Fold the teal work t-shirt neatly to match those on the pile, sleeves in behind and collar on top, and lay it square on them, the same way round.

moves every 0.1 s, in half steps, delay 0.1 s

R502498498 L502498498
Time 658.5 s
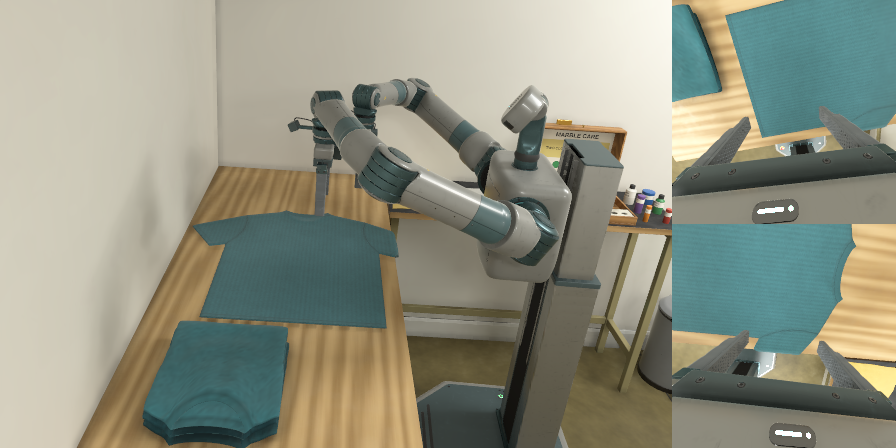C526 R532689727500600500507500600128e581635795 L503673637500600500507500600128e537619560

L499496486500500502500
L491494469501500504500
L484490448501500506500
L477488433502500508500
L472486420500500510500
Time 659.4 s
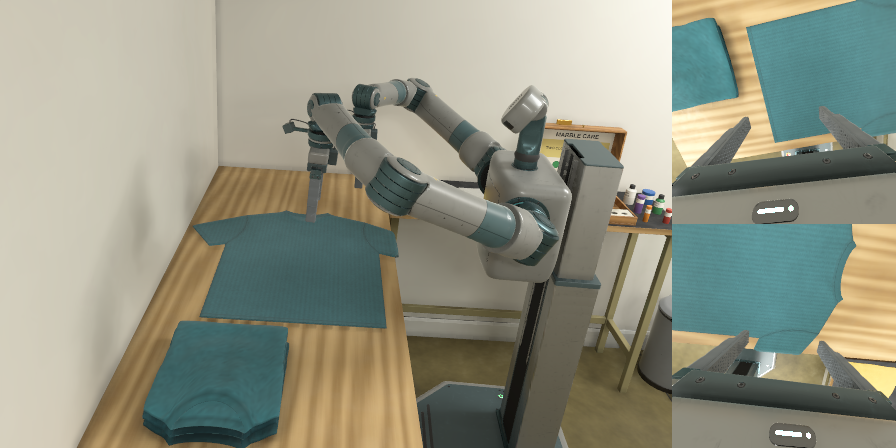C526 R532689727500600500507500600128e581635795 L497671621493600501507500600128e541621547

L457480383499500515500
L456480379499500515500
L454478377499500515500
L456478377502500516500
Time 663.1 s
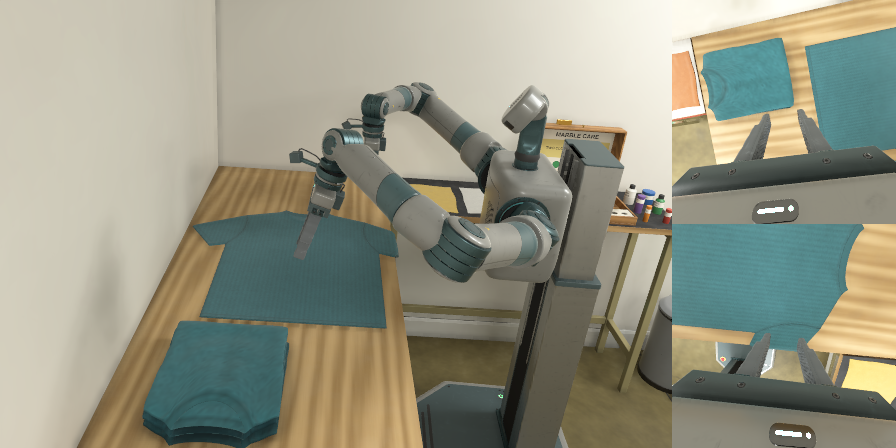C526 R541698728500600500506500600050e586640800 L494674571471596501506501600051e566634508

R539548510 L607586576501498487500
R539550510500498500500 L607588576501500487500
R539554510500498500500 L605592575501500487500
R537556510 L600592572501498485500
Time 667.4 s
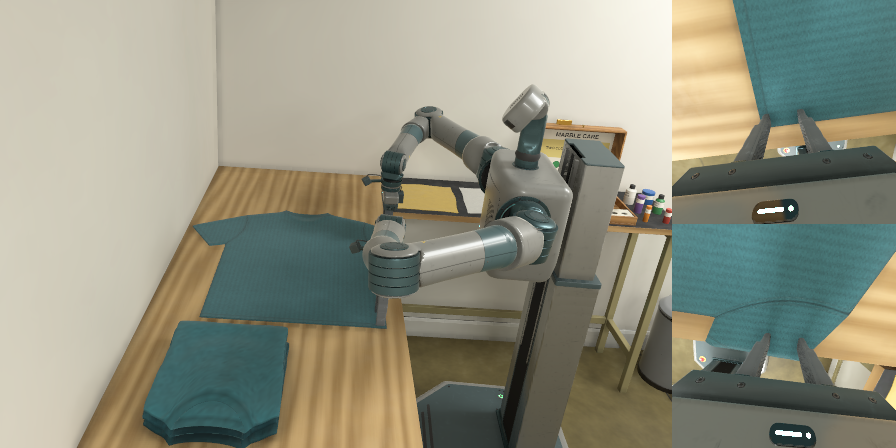C526 R560744734500600500502500600050e598662809 L547743611500600500501500600051e541658528

R502504500
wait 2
R502504498500500500493 L502504500500500500493
L500504502
R502502498500498500494 L501502504500500500490
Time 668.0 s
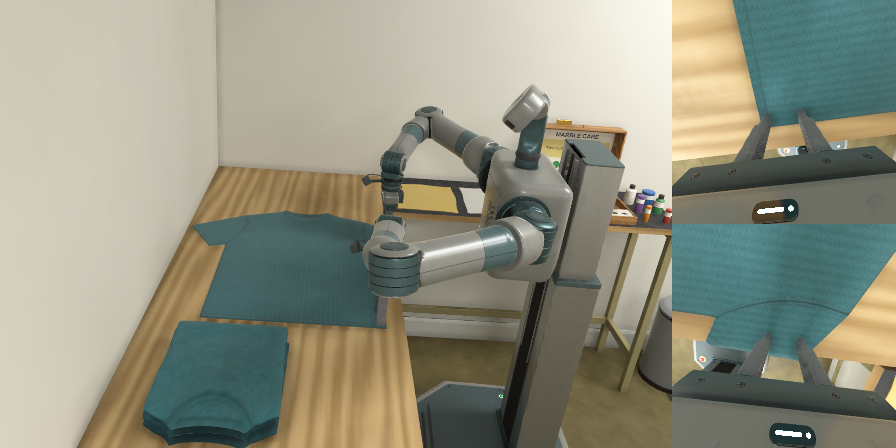C526 R560744734500600500501500600043e598662809 L547744611500600500501500600047e541658528

R501502496 L501502506
R501502496500500500493 L501502506500500500494
L501504506
R501504496500500500493 L501502506500500500493
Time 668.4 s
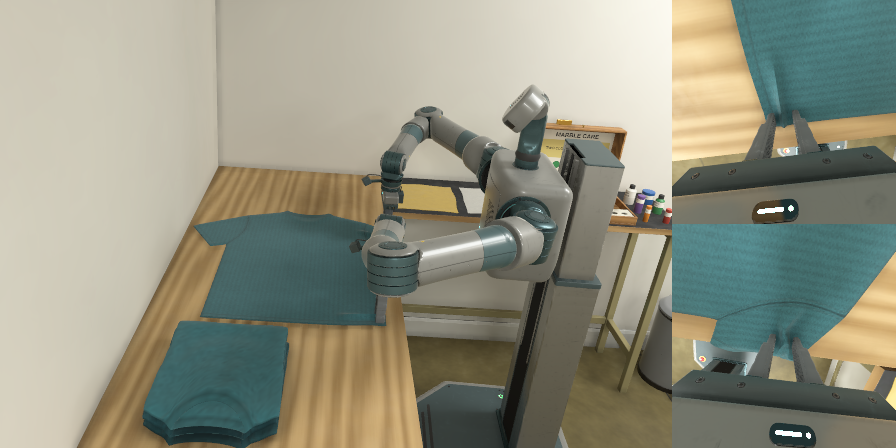C526 R559743734500600500501500600031e597662809 L546744612500600500501500600032e540658529

L501502506
R503502495500500500494 L502504508502500500494
R503502495 L502504508
R503502495500500500493 L502502508500500500493
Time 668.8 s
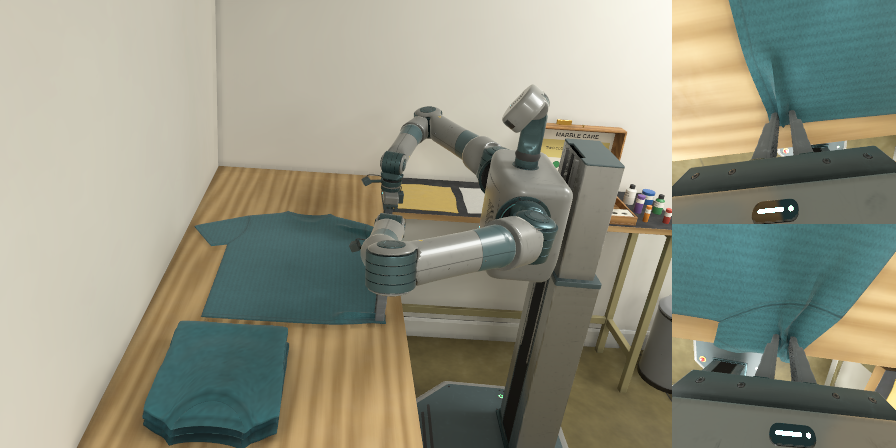C526 R559743734500600500501500600019e597662808 L546744613499600500501500600019e540658530

hold
R501504496500500500494 L503504505500500500493
R503504495500500500494 L501504506500498500493
L502504508
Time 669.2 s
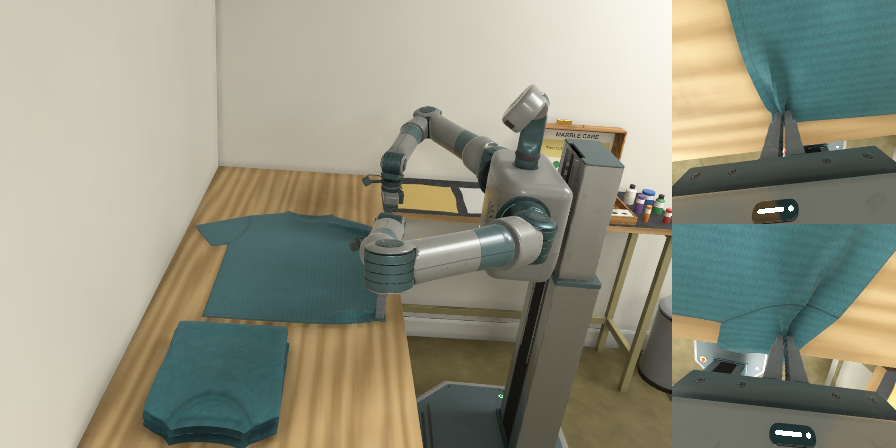C526 R559743733500600500501500600006e596662808 L546743614499600500501500600005e539658532

R503502495 L502502508
L502502508
R503504495
L502504502
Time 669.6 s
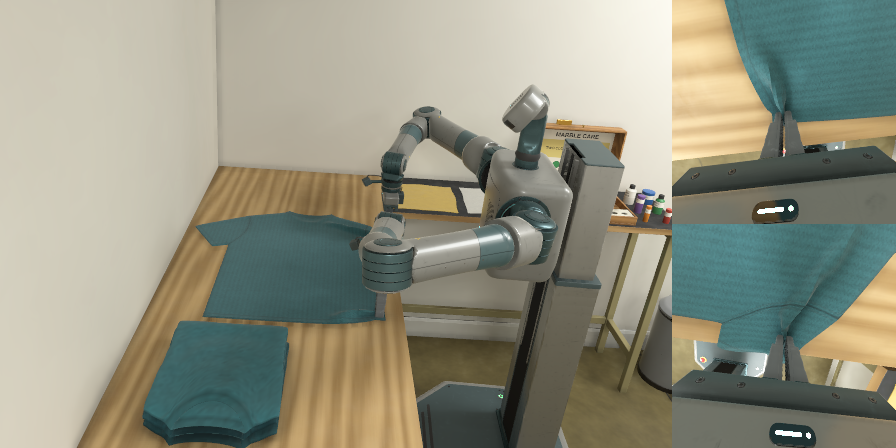C526 R559743733500600500501500600005e596662808 L547743615499600500501500600005e538658533

hold
L502504500
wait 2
R500492498499500496500 L500496500501502496500
R496480499499500494500 L498488500503502493500
R489466498500500492500 L494480499502502491500
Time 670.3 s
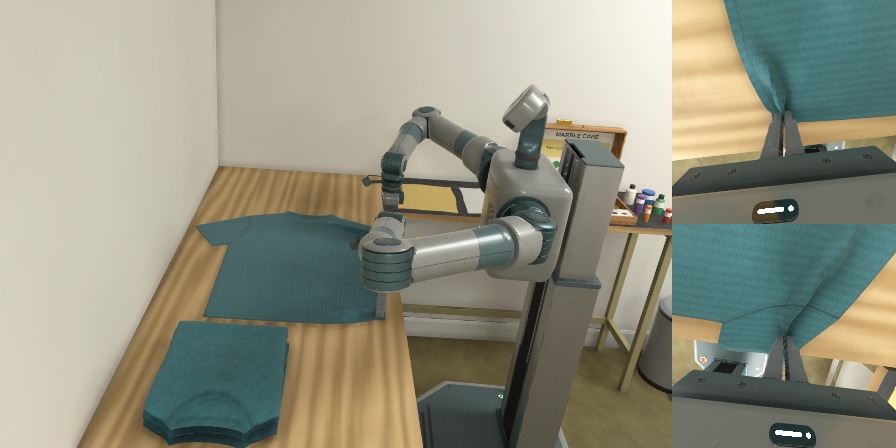C526 R559743732500600500501500600005e595662808 L547743615500600500501500600005e538658533

R484454500500500490500 L489472498502500489500
R479448499500500490500 L487466499502500489500
R475446499500500490500 L484464500500500490500
R469444499499498488500 L480464500499500488500
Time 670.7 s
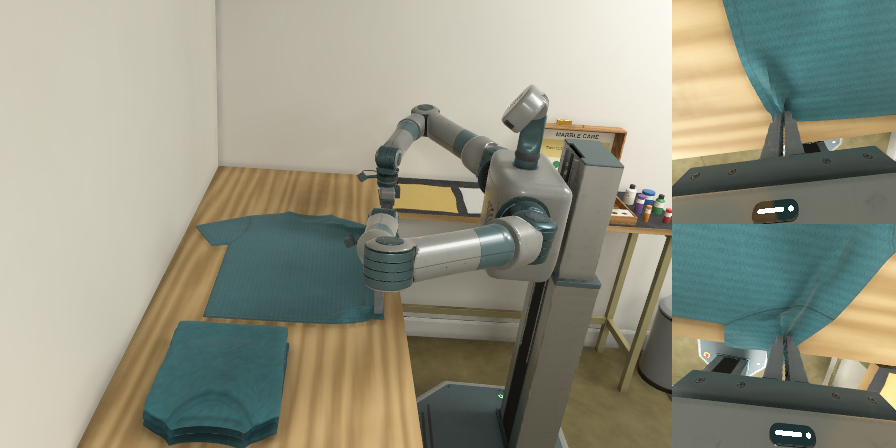C526 R557738732505600500501500600005e593660807 L545740615505600501501499600005e539657532

R463442500501500487500 L473462500499500488500
R453442500501500485500 L469462499499500486500
R445442500501500485500 L465462498501500485500
R436444500501500485500e447470467 L459464499501500485500
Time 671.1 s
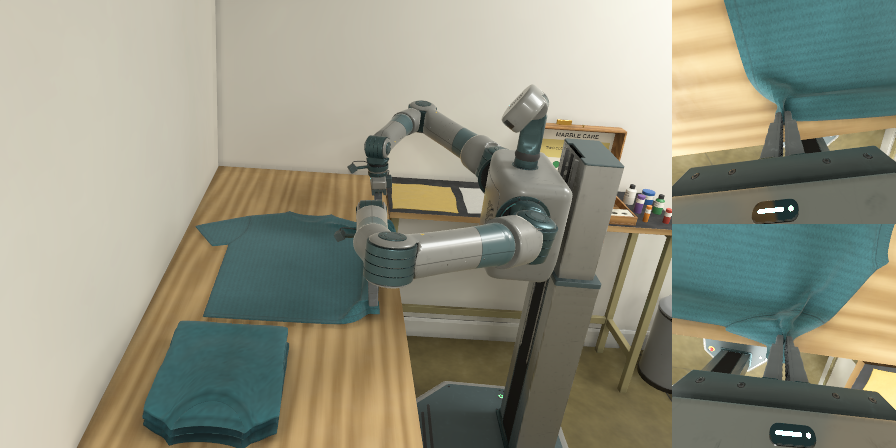C526 R551729733511599500501500600005e589656804 L541734616512599500501500600005e539654532

R430448499501500485500e442470462 L455466500501500485500
R424454499501500485500e439472458 L451470499501500485500
R418458498500500484500 L447472500498500484500
R414468499500500484500 L442478499498500484500e484496528
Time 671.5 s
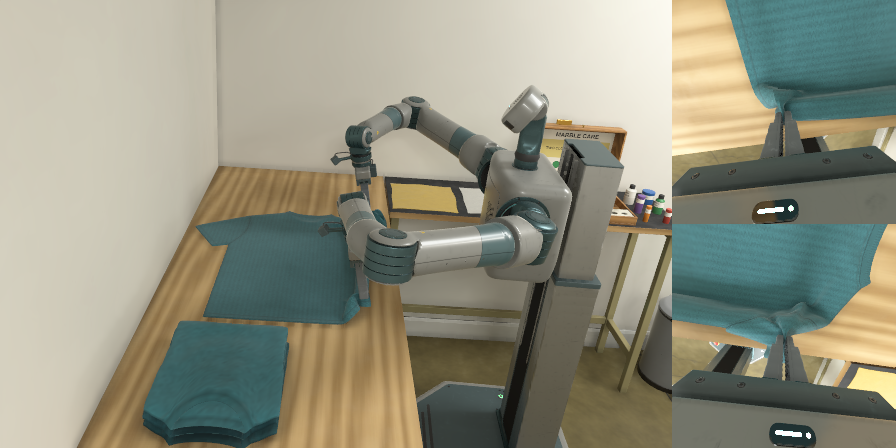C526 R541721733520598500501500600005e581651799 L534729616520598501501499600005e539653533

R410476500500500484500 L438484499498500484500
R408486500501500485500 L438490499500500484500
R406496501501500485500 L438496499500500484500
R408504500501500485500 L440502499500500484500
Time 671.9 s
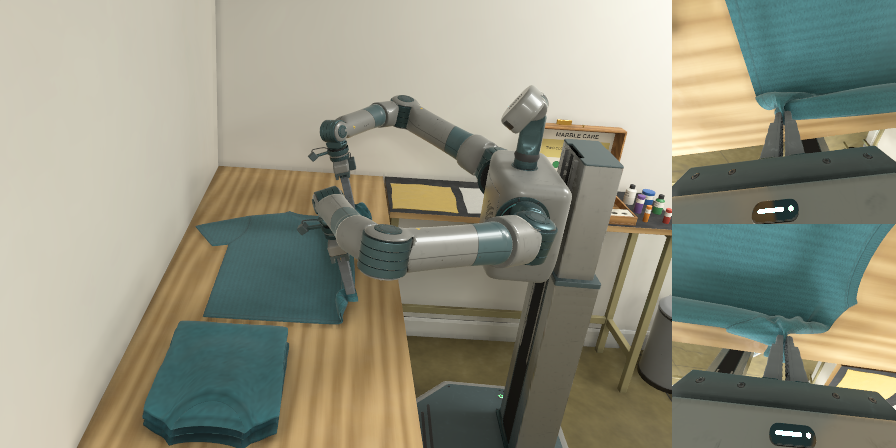C526 R527717733529596499501500600005e570649791 L525726616529596500501500600005e537652537

R410514500501500485500 L440508499499500486500
R416522500501500485500e425516422 L445512500499500486500
R420530500501500485500 L447516500499500486500
R428536500501500485500 L453522500501500485500
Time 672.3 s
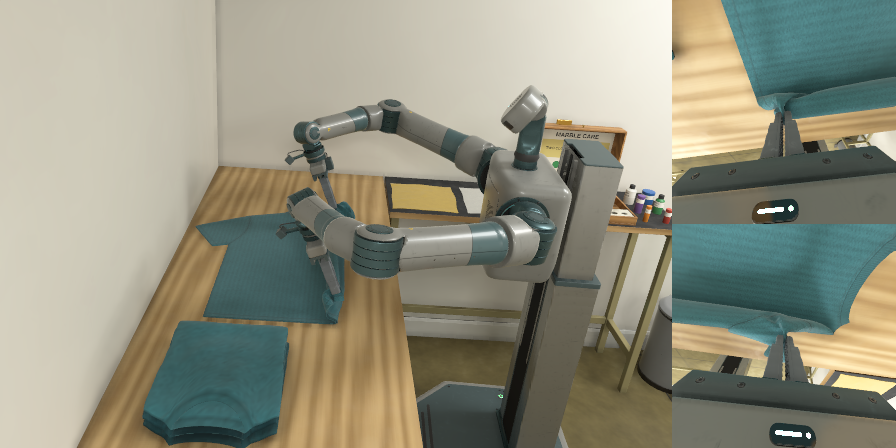C526 R512718733538593499501501600005e558651780 L515727616537593500501499600005e533655543

R434540500501500487500 L457524499499500486500
R445544500501498487500 L463526500499500488500e479524546
R451546501502498489500 L469528499499500488500e481522545
R459546499502498489500 L473526500500500490500
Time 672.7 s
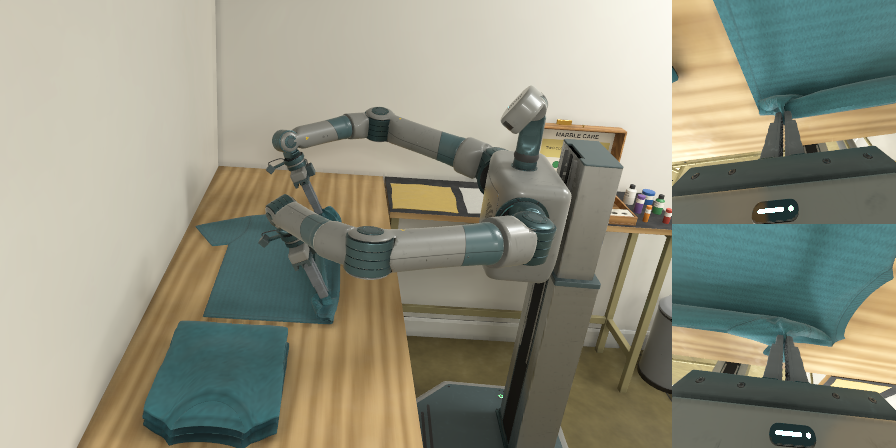C526 R501724733545589499502501600005e549656769 L508731616545589500501499600005e530660549

R465546500502500489500 L477528499500500490500
R471544500502500489500 L482526500500500490500
R478542501500500492500 L485524499500500490500
R484538500500500492500 L489522498500500492500
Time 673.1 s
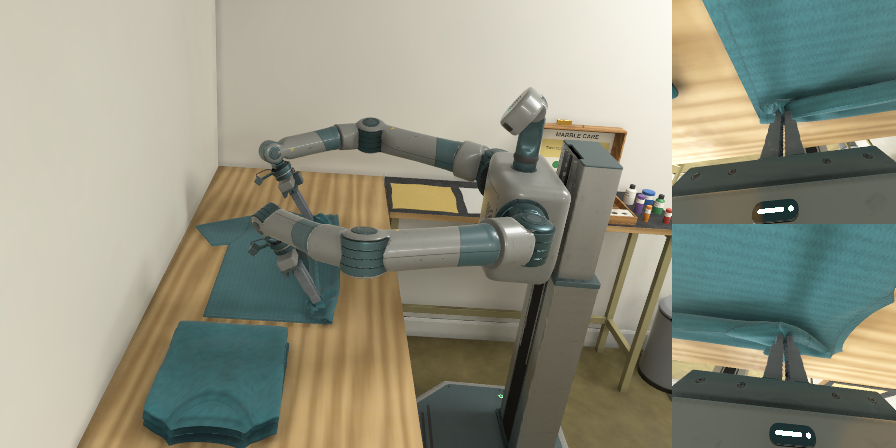C526 R495732733551586499501501600005e542662758 L503735616551586500501499600005e528663555

R489532498501500494500 L492520500501500494500
R494522499 L498514498499500496500
hold
hold
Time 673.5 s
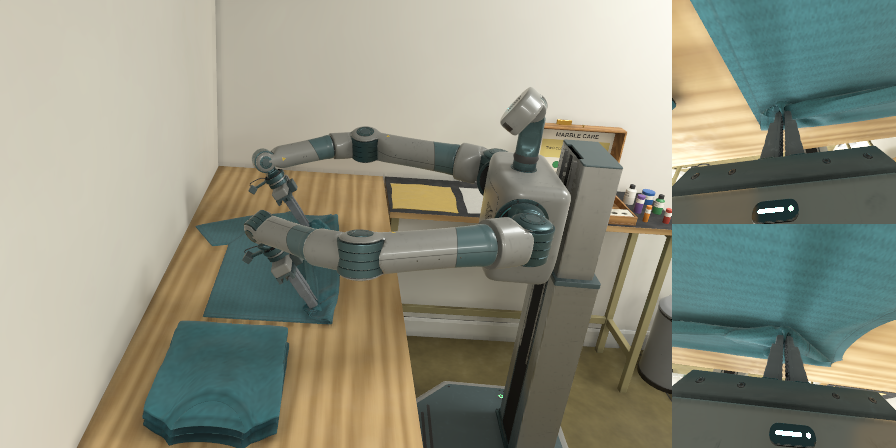C526 R492738733555584499501501600005e538668751 L502739616555584500501499600005e526666558

hold
hold
hold
R506498499
R508498498 L504498499 B502500500
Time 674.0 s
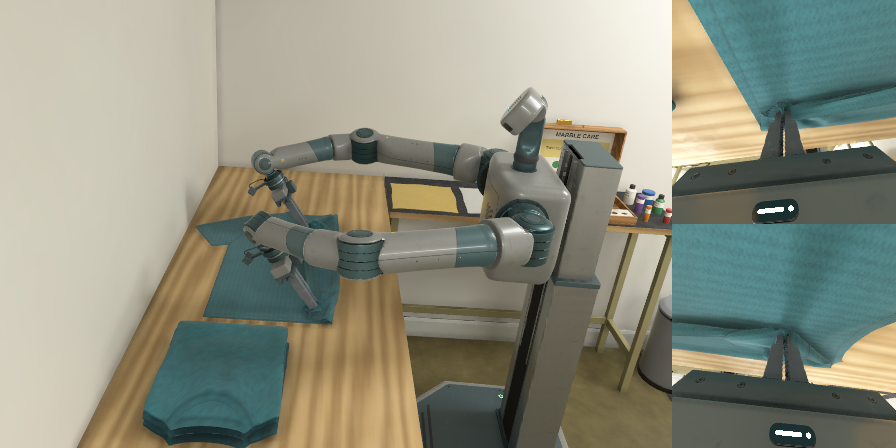C526 R492738733555584499501500600005e538668750 L502739616555584500501499600005e526667558

R510498500 L508498500 B503500500
R512498499 L512500499 B505500500
R516500498 L516500498 B506500500
R520498498 L520498498 B507500500
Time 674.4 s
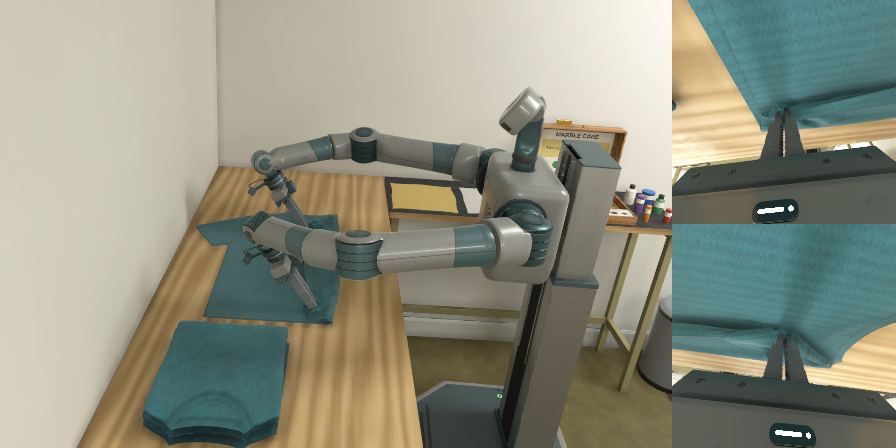C526 R491738733555584499501500600005e537668751 L501739616555584500501499600005e525667558

R522498499 L522498497 B508500500
R526496498 L524498499 B509500500
R528498498 L526498498 B511500500
R530498497 L530500497 B512500500
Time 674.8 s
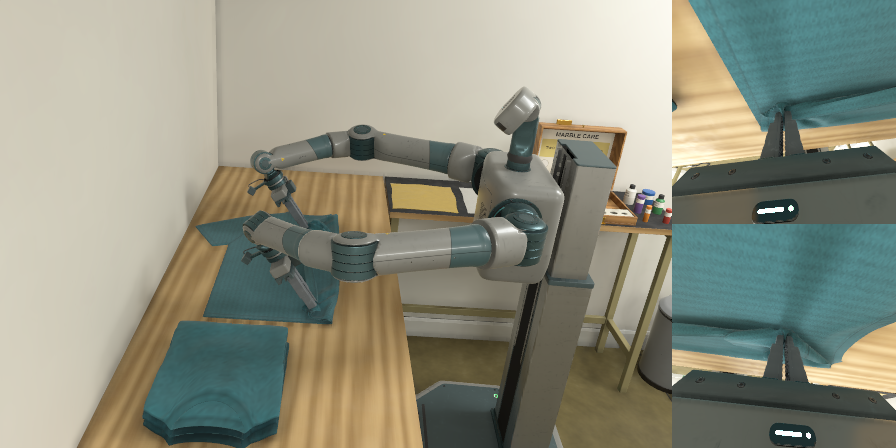C526 R491738733555584499501500600005e536667755 L501739616555584500501500600005e523666556

R534498498 L532498497 B513500500
R536498498 L536498496 B513500500
R540498497 L538498498 B514500500
R540498497 L540498497 B515500500
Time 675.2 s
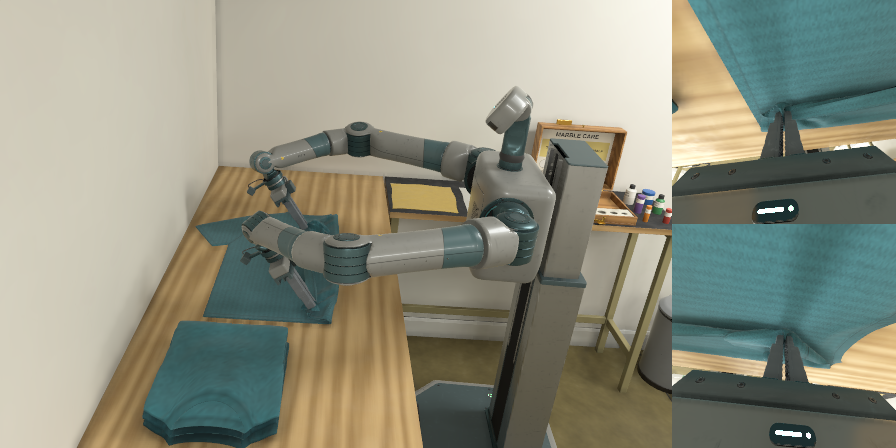C526 R491738733555584499501500600005e534666761 L501739616554584500501500600005e519666553

R542498497 L542500497 B516500500
R542498497 L542500497 B516500500
R547498498 L546498496 B517500500
R548498495 L547498498 B517500500
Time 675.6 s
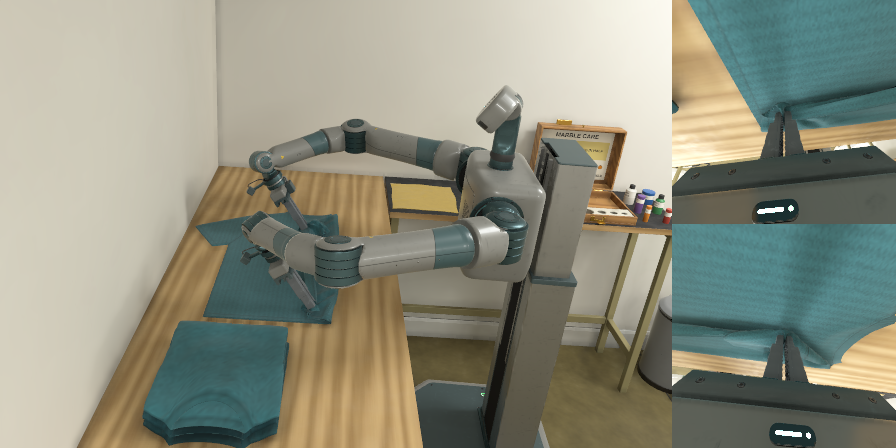C526 R491738733555584499501500600005e531666768 L500739616554584500501500600005e514666549

R549498497 L548498495 B518500500
R548498495 L548498495 B518500500
R549498497 L548498495 B518500500
R549498497e520494524 L549498497e506494482 B518500500
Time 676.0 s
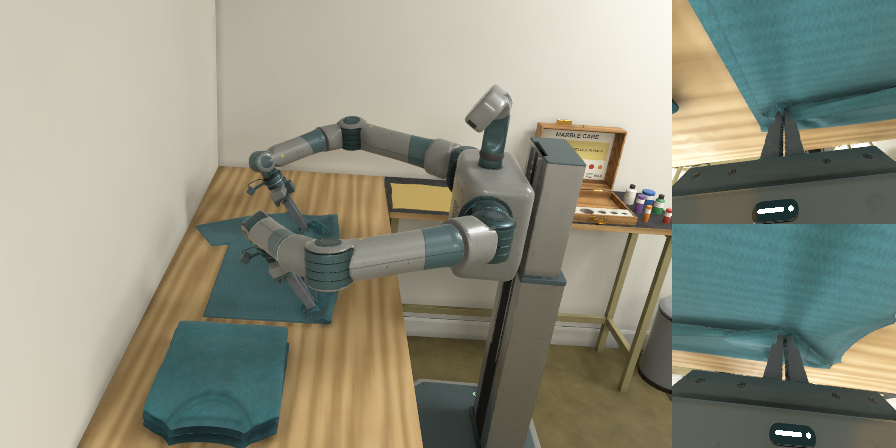C526 R490738733555584499501500600005e528666774 L500739616554584500501500600005e509666546

R549498497 L549498497e507492486 B518500500
R549498497 L548498495 B518500500
R549498497 L548500495 B518500500
R548496495 L548498495 B518500500
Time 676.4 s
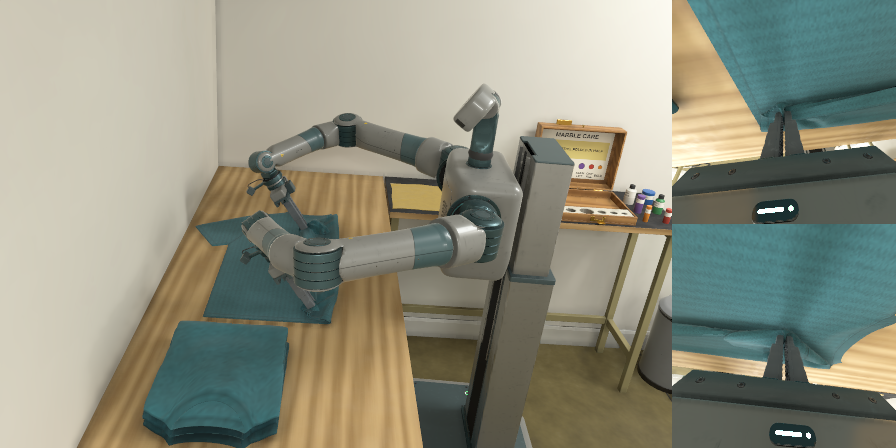C526 R491738733555584499501500600005e524665779 L500739616554584500501499600005e503665543

R546496496 L546498496 B517500501
R544498496 L544498496 B516500501
R542498497 L544500496 B516500500
R542498497 L542498497 B515500500
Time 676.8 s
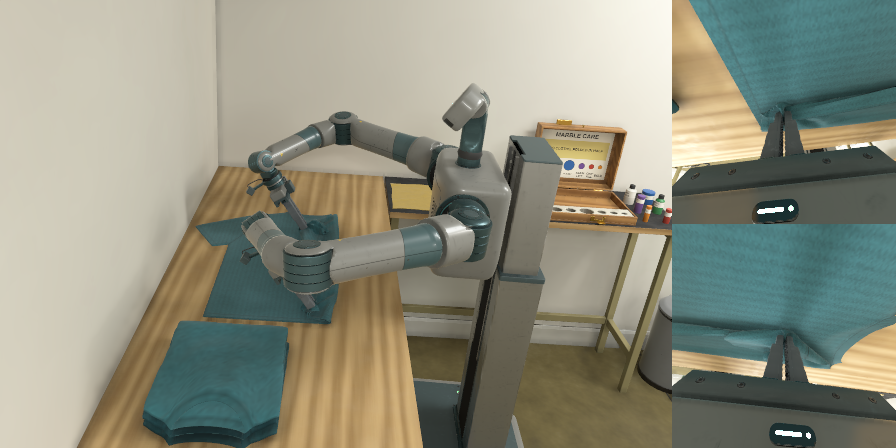C526 R490738733555584499501500600005e521665784 L500739616554584500501499600005e498665540

R540498497 L540500497 B514500500
R538498498e513496513 L536498498 B513500500
R536498498 L536498496 B513500500
R532498497 L532498497e503496495 B512500500
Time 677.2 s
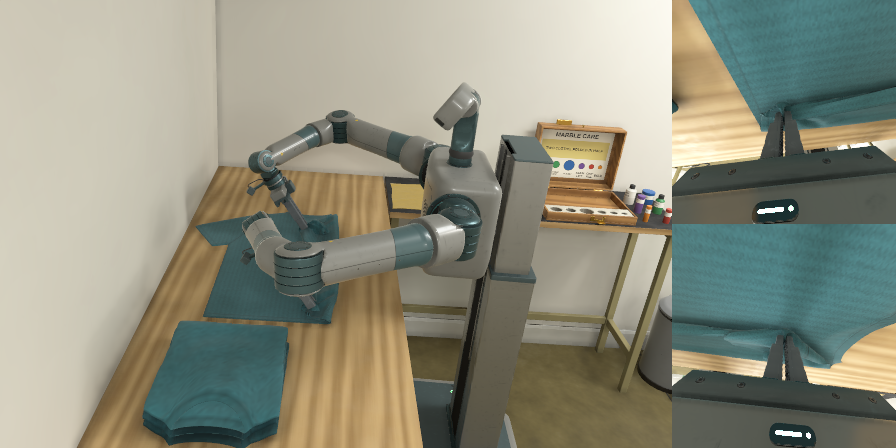C526 R491738733555584499501500600005e518665787 L500739616554584500501499600005e494666538

R528498498 L530500495 B511500500
R526498498 L528500498 B509500500
R524500499 L526500498 B508500500
R522498497 L522498497 B507500500
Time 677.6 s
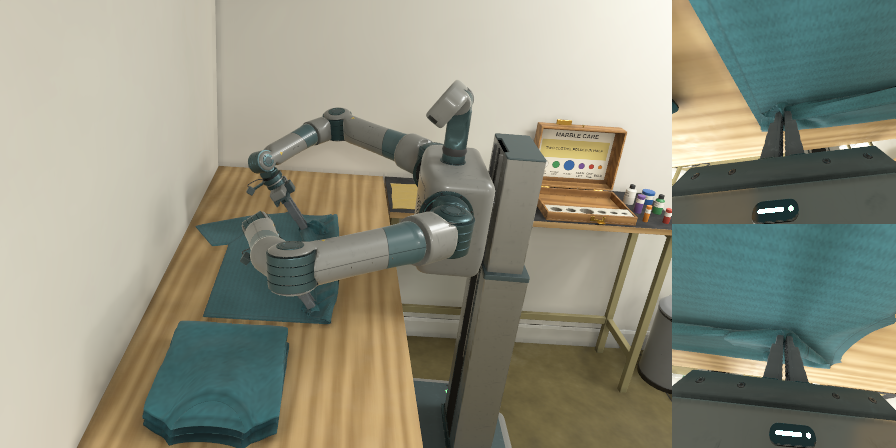C526 R491738733555584499501500600005e515663790 L500739616555584500501499600005e490665537

R518498498 L518498498 B506500500
R514498499 L514498499 B504500500
R512498499 B503500500
L508498498
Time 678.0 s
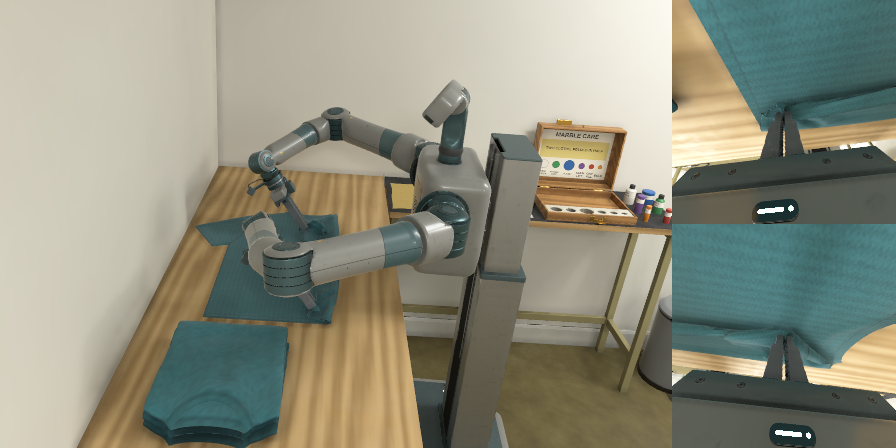C526 R491738733555584499501500600005e514663791 L501739616555584500501499600005e488665536

hold
hold
L502498500
R506494499 L504496499500500498500
R514482499501500496500 L508488500499500496500
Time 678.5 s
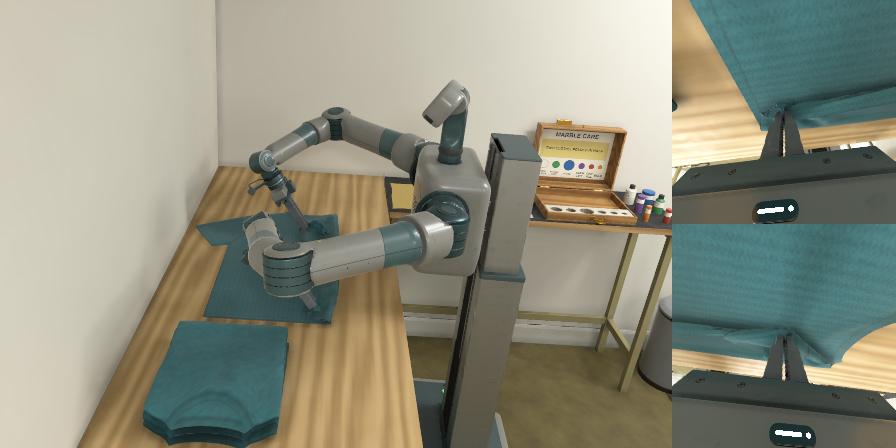C526 R491738733555584499501500600005e514664791 L501739616555584500501499600005e488665536

R524470499500500492500 L516480498498500492500
R533458499501500487500 L522474499499500488500
R541452501500500484500 L528470498498500484500
R547446500500500482500 L533466499500500482500
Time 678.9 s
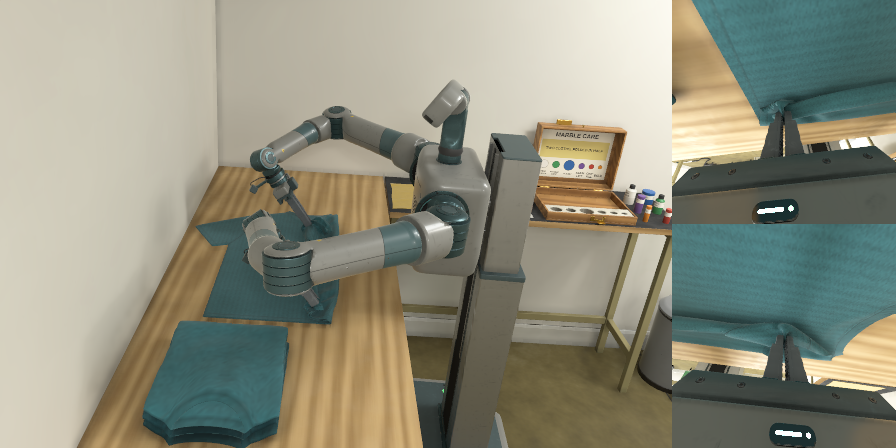C526 R495734733558581499501500600005e515663792 L503736616558581499501500600005e488665536

R553444500500500480500 L536464498500500480500
R557442499499500478500 L538464498499500478500
R564442500501500477500e510486508 L542464497499500478500
R569446499501500475500e507480505 L546466496501500477500
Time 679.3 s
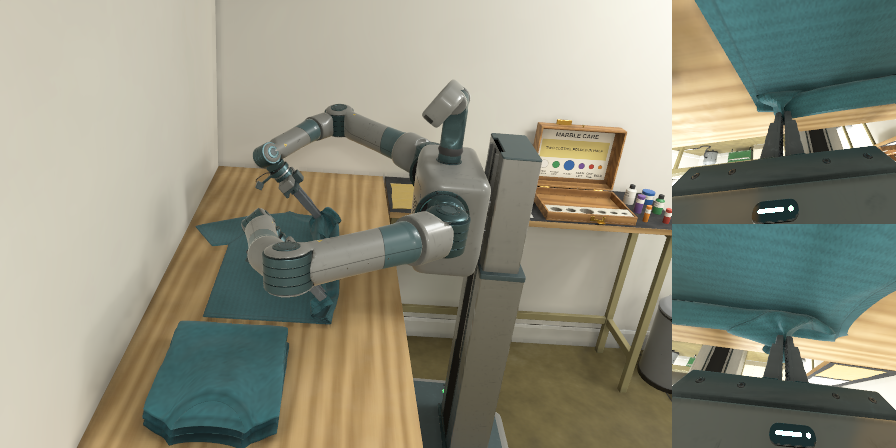C526 R503726733566575499501500600005e516661793 L508731616567575499501500600005e488665536

R574452500501500475500e512470508 L549470497501500477500
R580460499499500478500e514474509 L552476496501500477500
R582470500499500478500e517486513 L553482498499500478500
R584478500500500480500e517496513 L555486498499500478500
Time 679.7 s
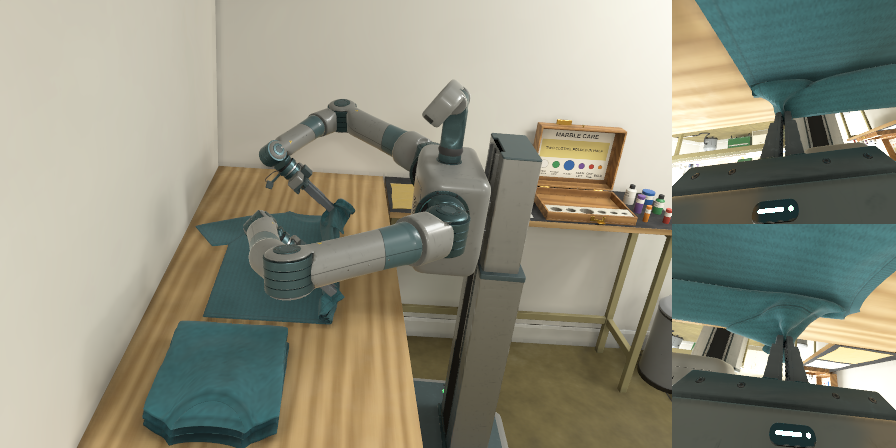C526 R514719733575566499501500600005e519657795 L516727615575566500501500600005e488666535

R584486500500500480500 L555492498500500480500
R582492500500500482500 L553496498500500482500
R578496499500500484500 L551498497500500484500e503518495
R574498500500500484500 L547500498499500486500
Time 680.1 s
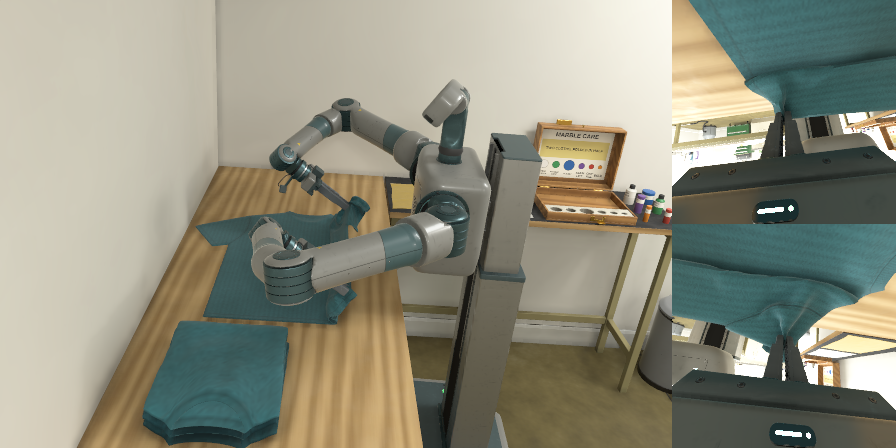C526 R526717733581558499501500600005e522657798 L524726615582558499501500600005e489669535

R567500499501500485500e515512511 L543500499499500486500
R560500501499500488500 L538500498499500488500
R547500500500500490500 L531502499
R531500499 L520500498501500494500
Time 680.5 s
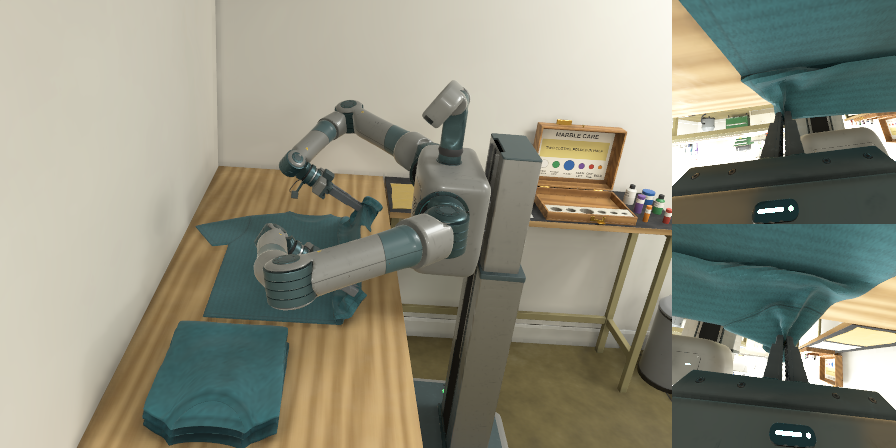C526 R537717733585552499501500600005e526659800 L530726615586552499501500600005e489672534

hold
hold
L502500500500500500500
hold
